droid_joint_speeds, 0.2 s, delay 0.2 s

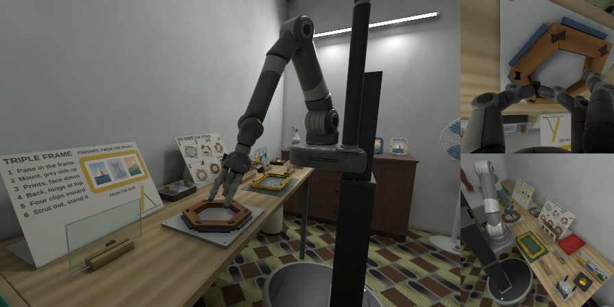R joints -67 26 -11 133 3 4 -48, 337 381 68, 23 22 -95, -21 96 17, 5, tips 0 -17 158, 30 95 176, 0 11 160, -30 94 176. Torso joints 766. Base. Camera -61 1073 361, 48 -86 -16, -87 -49 0

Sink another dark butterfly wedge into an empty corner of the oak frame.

[0.14, 0.09, 0.01, -0.24, -0.06, 0.69, -0.09, 1.00, 0.000, 0.000, 0.000, 0.000, 0.000, 0.000, 0.000, 0.000, 0.000, 0.000, 0.000, 0.000, 0.000, 0.000, 0.000, 0.00]
